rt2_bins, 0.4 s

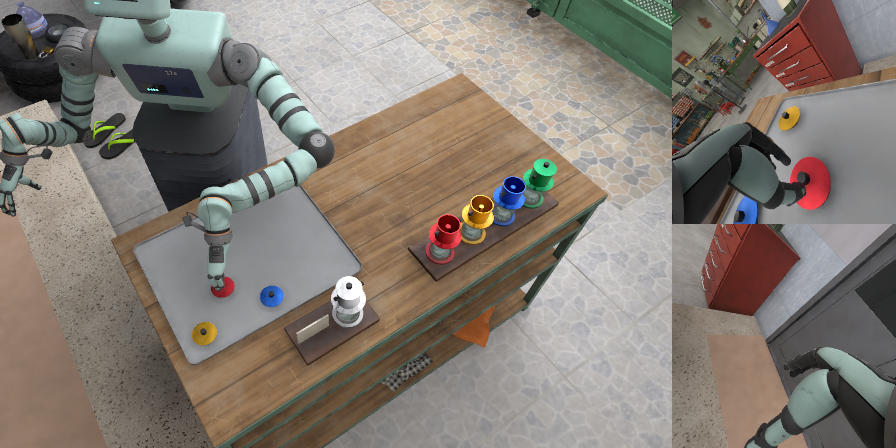R 425 -367 794, 0 0 -100, 94 -33 0, 81, tips 13 -10 103, 18 89 104, 3 90 105. L 617 237 809, 0 0 -100, -99 -15 0, 15, tips 12 -20 104, 13 -58 106, 5 -37 62. Base. Camera 1207 591 1961, -57 -6 -82, -12 99 0

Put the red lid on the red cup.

0 128 128 128 128 128 128 0 128 128 128 128 128 128 128 128 128 128 129 113 128 128 128 243 128 125 128 128 133 128 128 128 128 128 128 128
